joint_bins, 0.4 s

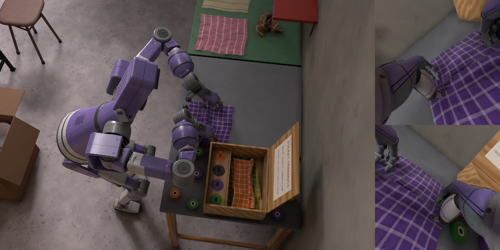R joints 125 12 -98 116 49 -94 106, 466 69 794, 1 0 -100, 100 0 1, 32, tips 15 27 123, 21 75 125, 4 73 125, -12 67 122. L joints 104 76 -77 135 47 -70 65, 473 245 794, 1 1 -100, -100 0 -1, 36, tips 15 -24 124, 21 -67 125, 4 -84 125, -13 -69 122. Torso joints 267. Base. Camera 524 -868 2583, -7 49 -87, 99 14 -1

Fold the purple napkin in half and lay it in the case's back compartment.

129 128 127 128 126 128 127 55 129 137 127 128 124 128 128 125 128 128 128 128 127 129 128 128 125 132 129 61 128 120 127 128 133 127 128 130 128 128 128 128 128 128 128 128
